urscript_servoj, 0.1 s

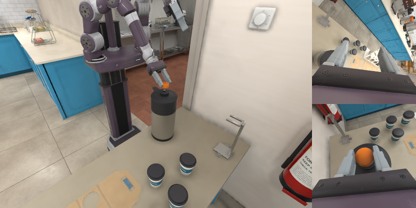R joints -32 12 44 98 -123 36 -27, 522 -32 371, 80 -8 -60, -10 -100 0, 43. L joints -17 2 2 105 2 16 -134, 541 39 649, 78 -25 -58, 21 -76 61, 72. Torso joints 879. Base. Camera 1009 -545 733, -60 55 -58, 67 74 1
servoj([-0.5522, 0.2167, 0.7718, 1.7142, -2.1536, 0.6212, -0.4640]) # right
rq_move(138) # right
servoj([-0.3016, 0.0435, 0.0366, 1.8280, 0.0287, 0.2794, -2.3316]) # left
rq_move(59) # left
set_torso([0.879])
set_base([0.000, 0.000, 0.0000])

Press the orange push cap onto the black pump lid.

servoj([-0.5591, 0.2285, 0.7992, 1.6923, -2.2037, 0.6230, -0.4236]) # right
rq_move(165) # right
servoj([-0.3019, 0.0417, 0.0367, 1.8297, 0.0313, 0.2791, -2.3338]) # left
set_base([0.000, 0.000, 0.0004])
